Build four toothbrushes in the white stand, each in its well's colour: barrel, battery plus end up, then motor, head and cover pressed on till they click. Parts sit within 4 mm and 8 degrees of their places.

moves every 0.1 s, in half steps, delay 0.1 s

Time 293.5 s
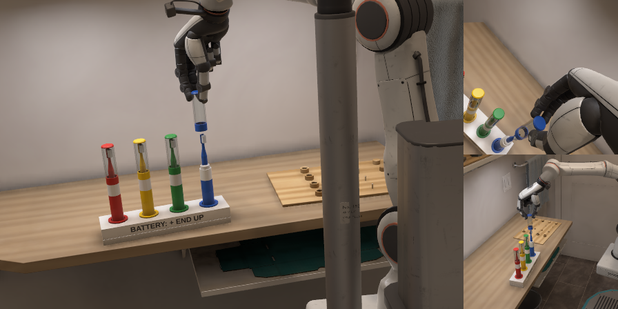C519 R477587611500600500454500589019t520545676i534586678m509586678r486561580l469559572e563540506

hold
R502498499
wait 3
R504498500
hold
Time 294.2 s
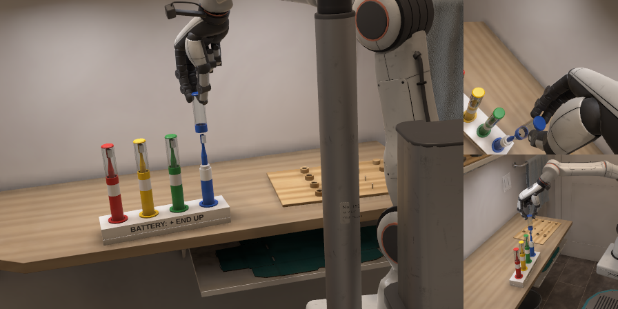C519 R477588611500600500454500589019t520545676i534586678m509586678r486561580l469559572e563539506

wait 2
R503500497
R504504494
R504508494
R503512497
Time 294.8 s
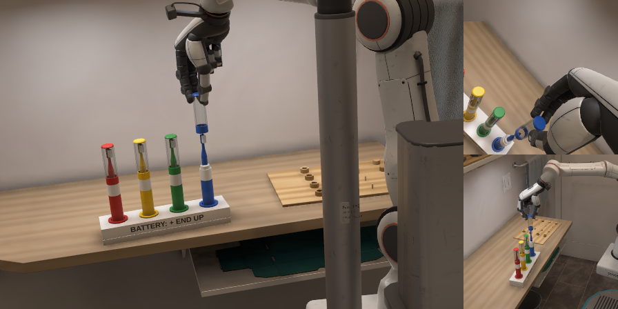C519 R477588611500600500454500589019t520545676i534586678m509586678r486561580l469559572e563539506

R502516499
R502520499
R502528499
R502540499
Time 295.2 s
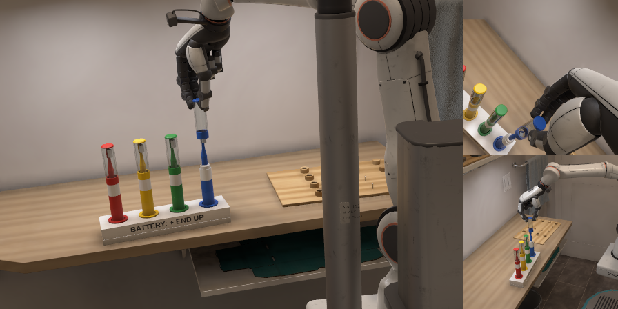C519 R477593611501600500454500589019t520545676i534586678m509586678r486561580l469559572e564539505

R502546499
R503548501
R503544501
R504542498
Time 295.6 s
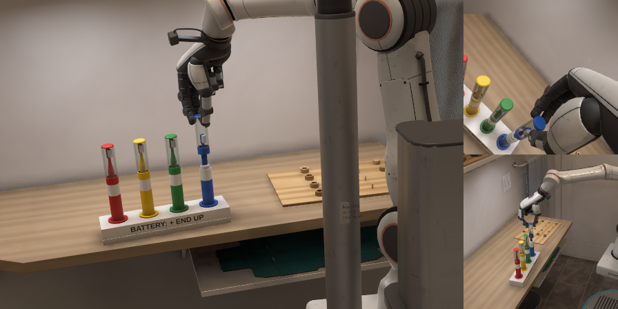C519 R477602611501600500454500589019t520545676i534586678m509586678r486561580l469559572e564539505

R504532498
R504520498
R504508498
hold
